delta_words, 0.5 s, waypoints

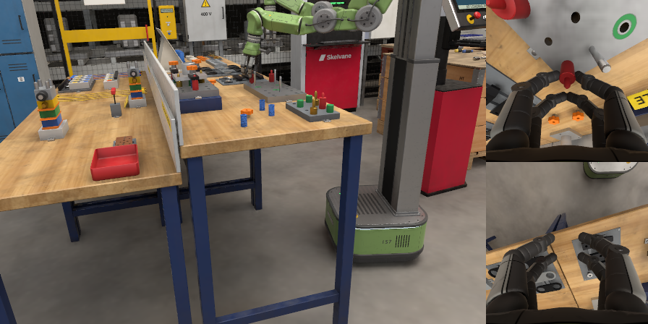R 147 155 2204, 0 100 0, 0 0 -100, 36, tips 18 -26 146, 18 26 147, -18 26 147, -18 -26 147. L 14 276 1833, -19 98 7, -37 0 -93, 18, tips 18 17 146, 18 -17 146, -18 -6 142, -18 6 142. Base. Camera 1225, -1 37 93, 100 4 0

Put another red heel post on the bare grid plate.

R right 0 tipaway 0 close 1t500500501i500500500m500500500r500500500 L down 8 tipaway 0 open 4t500502500i500497500m500497500r500501500 B500500500
